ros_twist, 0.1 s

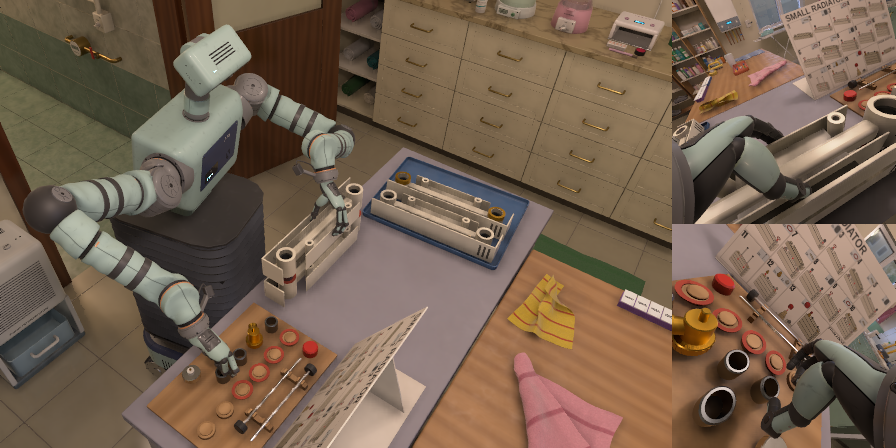R 392 -498 894, 0 0 -100, 94 -34 0, 28, tips 13 11 91, 13 68 91, 5 36 62. L 462 -71 973, -18 -40 -90, -97 24 9, 57, tips 12 -4 104, 16 -72 105, 3 -74 105. Base. Camera 821 -1034 1968, -23 68 -69, 93 36 4

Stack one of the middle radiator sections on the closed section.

right_twist: {linear: {x: 0.000, y: 0.000, z: 0.000}, angular: {x: 0.00, y: 0.00, z: 0.00}}
right_gripper: {position: 0.028}
right_thumb: {thumb_x: 0.000, thumb_y: 0.000, thumb_z: 0.000}
right_index: {index_x: 0.000, index_y: 0.000, index_z: 0.000}
right_middle: {middle_x: 0.000, middle_y: 0.000, middle_z: 0.000}
left_twist: {linear: {x: -0.004, y: 0.004, z: -0.026}, angular: {x: 0.00, y: 0.00, z: 0.00}}
left_gripper: {position: 0.042}
left_thumb: {thumb_x: 0.000, thumb_y: 0.000, thumb_z: 0.000}
left_index: {index_x: 0.000, index_y: 0.000, index_z: 0.000}
left_middle: {middle_x: 0.000, middle_y: 0.000, middle_z: 0.000}
cmd_vel: {linear: {x: 0.000, y: 0.000}, angular: {z: 0.00}}
